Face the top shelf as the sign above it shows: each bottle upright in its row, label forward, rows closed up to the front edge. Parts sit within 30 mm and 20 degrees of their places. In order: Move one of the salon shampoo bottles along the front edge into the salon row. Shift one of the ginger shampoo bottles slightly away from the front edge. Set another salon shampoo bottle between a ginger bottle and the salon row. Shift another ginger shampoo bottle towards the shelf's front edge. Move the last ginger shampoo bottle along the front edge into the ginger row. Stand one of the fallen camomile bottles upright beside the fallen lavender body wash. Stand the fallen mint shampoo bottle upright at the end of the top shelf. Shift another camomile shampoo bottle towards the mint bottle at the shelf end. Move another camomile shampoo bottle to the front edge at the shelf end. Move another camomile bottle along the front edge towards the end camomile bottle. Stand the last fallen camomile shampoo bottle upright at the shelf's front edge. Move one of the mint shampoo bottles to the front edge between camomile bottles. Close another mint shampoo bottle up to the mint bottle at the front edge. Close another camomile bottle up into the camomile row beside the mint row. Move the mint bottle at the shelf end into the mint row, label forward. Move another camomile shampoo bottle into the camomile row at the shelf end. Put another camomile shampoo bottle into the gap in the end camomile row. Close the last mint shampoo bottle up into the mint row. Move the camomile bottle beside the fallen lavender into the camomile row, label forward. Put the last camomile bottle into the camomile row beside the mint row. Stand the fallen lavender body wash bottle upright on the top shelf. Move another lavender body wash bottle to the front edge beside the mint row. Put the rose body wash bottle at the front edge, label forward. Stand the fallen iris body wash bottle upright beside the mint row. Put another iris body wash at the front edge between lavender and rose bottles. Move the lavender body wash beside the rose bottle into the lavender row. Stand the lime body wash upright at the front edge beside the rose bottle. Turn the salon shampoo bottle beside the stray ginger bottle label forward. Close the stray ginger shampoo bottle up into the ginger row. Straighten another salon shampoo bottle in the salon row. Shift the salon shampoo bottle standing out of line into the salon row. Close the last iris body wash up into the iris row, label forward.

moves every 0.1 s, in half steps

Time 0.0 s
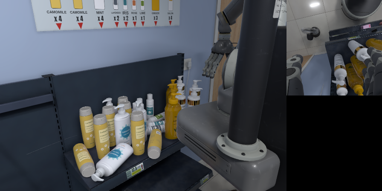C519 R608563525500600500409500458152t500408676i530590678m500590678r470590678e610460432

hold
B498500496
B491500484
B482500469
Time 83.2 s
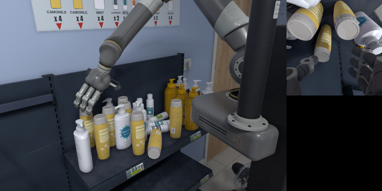C519 R437583466458590509472497404079t500447676i530550678m500550678r470550678e543457448

R472514553492556464500
R479512545493546470500
R487510528495530480500
R495504513498514490500
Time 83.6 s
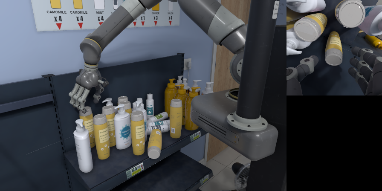C519 R433585474479597514445500417079t500447676i530550678m500550678r470550678e529465446

hold
hold
hold
R492534506
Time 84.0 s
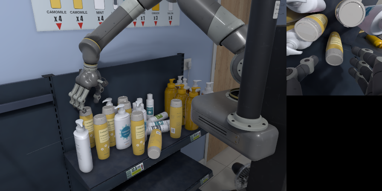C519 R433586474479597514445500417079t500447676i530551678m500550678r470550678e529465446

R487566510t500504500i500496500m500496500r500496500
R485572511t500512500i500488500m500488500r500488500
R488552508t500512500i500488500m500488500r500488500
R497526503t500512500i500488500m500488500r500488500
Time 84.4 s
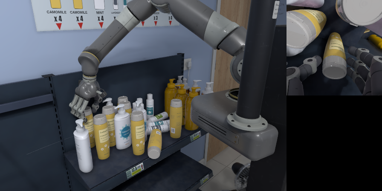C519 R430599476480597514445500417059t500457676i530540678m500540678r470540678e522474448

R502506504t500512500i500488500m500488500r500488500
Rt500512500i500488500m500501500r500488500
R502500504t500505499i500499499m500497499r500499499
R502500504t500515495i500497498m500489497r500495498
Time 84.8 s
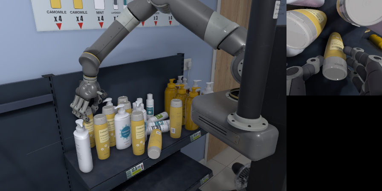C519 R430599477480597514445500417053t500463676i530531678m500539678r470535678e522474449

R503500503t500524491i500493497m500481496r500488496
R503500503t500527490i500490497m500480495r500485496
Rt500528491i500490498m500477495r500482496
Rt500527491m500476495
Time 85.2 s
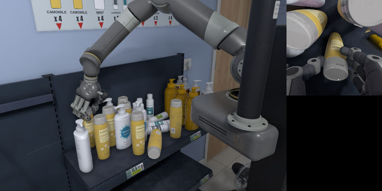C519 R431600477479597513445500417049t500466675i530520675m500539678r470535678e523474449

Rr500481496
Rr500481495
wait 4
R500498500
R500492500
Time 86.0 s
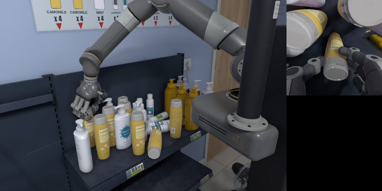C519 R431600477480597514445500417049t500466675i530518674m500539678r470535678e522474449

R500484500
R500474500
R500470500
R500474500
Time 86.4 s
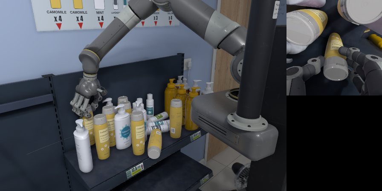C519 R431596477480597514445500417049t500466675i530518674m500539679r470535678e524473449

hold
hold
hold
R500494487
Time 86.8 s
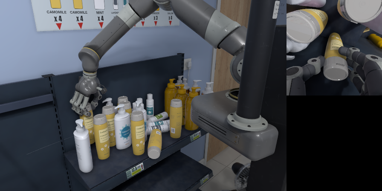C519 R430595477480597514445500417049t500466675i530518674m500539679r470535678e524472448

R497490475500502500500
R494492459
R492500449498500501500
R493510451
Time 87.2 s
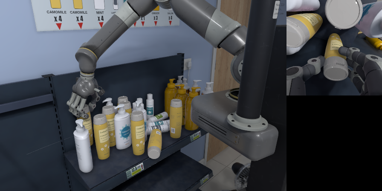C519 R429594469480597513444500417049t500466675i530518674m500539679r470535678e523471445

R496518462
R499522478
R500522491t500519494m500481496r500485496
R501512497t500507499m500493499r500495499
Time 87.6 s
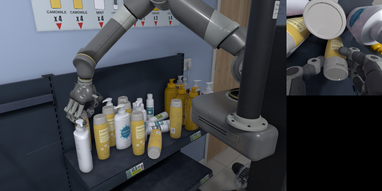C519 R428600464480597513444499417049t500466675i530518674m500539679r470535678e520472443

R499500498t500499500i500501500m500501500r500501500
Rt500498500i500502500m500502500r500502500
R498502496t500498499i500504500m500503500r500503500
Rt500497500i500505501m500504500r500504500
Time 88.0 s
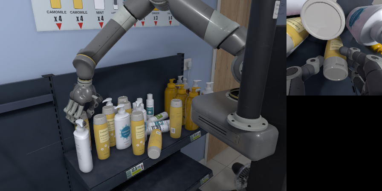C519 R428600463480597513444499417055t500463675i530520674m500541679r470537678e520472442

R501500497t500488500i500522502m500511499r500512499
R499500498t500483500i500524503
Rt500483500i500520502m500505500r500507500
Rt500493500i500511501m500499500
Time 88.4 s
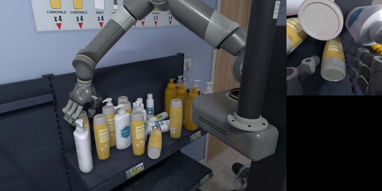C519 R428600463480597513444499417079t500449675i530543677m500551678r470548678e520473442

Rt500500501
hold
hold
hold
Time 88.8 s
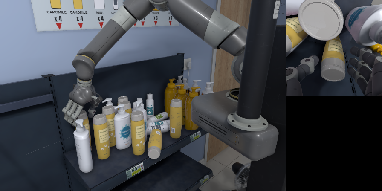C519 R428600463480597513444499417077t500448676i530547678m500549678r470549678e520473442

Rt500501500
hold
hold
hold
Ri500501501
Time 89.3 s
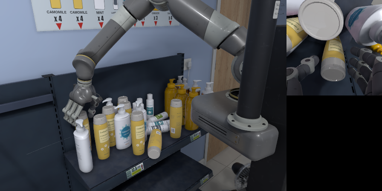C519 R428600463480597513444499417077t500449676i530549678m500549678r470549678e520473442

hold
Ri500501500
R502494499500502500500
R505478497498506501500
R509462496497514499500
R514448496496532500500
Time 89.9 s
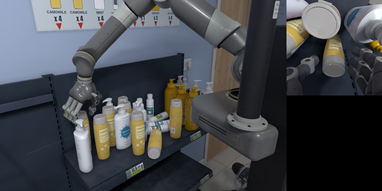C519 R429595463480597513440498420077t500449676i530549678m500549678r470549678e521470441

R514444498494548501500
R521450502493558499500t500506499i500497500m500497500r500497500
R527462510492566497500t500501500i500499500m500499500r500499500
R532474516492574497500t500508499i500495500m500496500r500495500
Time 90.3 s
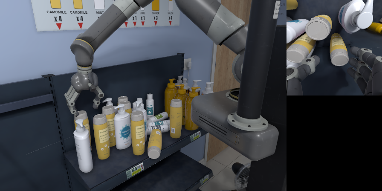C519 R433585463487598515412495453073t500452676i530547678m500548678r470547678e524464435

R536482521494580496500t500501500i500499500m500498500r500499500
R539488522492582497500t500499500i500499500m500499500
R540490525493582499500t500498500
R541492527491582500500
